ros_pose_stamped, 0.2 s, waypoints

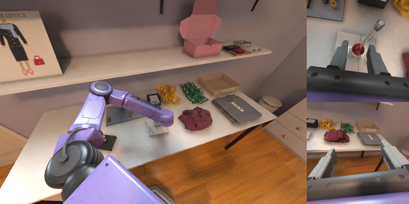R 317 -460 1159, 84 53 -12, 53 -76 38, 94. L 506 269 947, 42 48 -77, 75 -66 -1, 42. Head 34 45. Camera 118 46 1543, 59 40 -71, 56 -83 0
right_pose: {position: {x: 0.3169, y: -0.4597, z: 1.1593}, orientation: {x: -0.664, y: -0.345, z: -0.661, w: 0.055}}
right_gripper: {position: 0.0940}
left_pose: {position: {x: 0.5059, y: 0.2695, z: 0.9469}, orientation: {x: -0.858, y: -0.385, z: -0.310, w: 0.142}}
left_gripper: {position: 0.0416}
head: {pan: 0.593, tilt: 0.785}

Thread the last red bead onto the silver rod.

right_pose: {position: {x: 0.3166, y: -0.4599, z: 1.1593}, orientation: {x: -0.664, y: -0.345, z: -0.661, w: 0.056}}
left_pose: {position: {x: 0.4762, y: 0.2559, z: 0.9478}, orientation: {x: -0.856, y: -0.386, z: -0.311, w: 0.143}}
